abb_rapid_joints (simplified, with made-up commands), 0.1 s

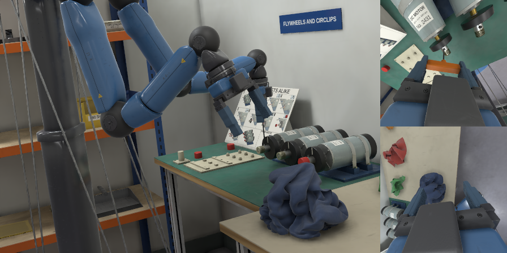R joints 12 6 125 0 -105 33, 506 -306 330, 43 -9 -90, -65 -72 -24, 94. L joints 29 20 86 0 -105 -38, 495 447 203, 1 1 -100, -15 -99 -1, 75. Torso joints 823. Camera 595 -1547 562, -19 97 -18, 98 17 -11
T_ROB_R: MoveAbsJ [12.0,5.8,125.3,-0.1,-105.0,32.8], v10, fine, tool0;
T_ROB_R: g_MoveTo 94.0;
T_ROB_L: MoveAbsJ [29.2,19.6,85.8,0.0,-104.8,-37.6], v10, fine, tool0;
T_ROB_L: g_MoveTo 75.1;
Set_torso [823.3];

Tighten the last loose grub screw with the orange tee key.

T_ROB_L: MoveAbsJ [29.2,19.4,85.3,-0.1,-104.1,-32.6], v30, fine, tool0;
T_ROB_L: g_MoveTo 65.2;
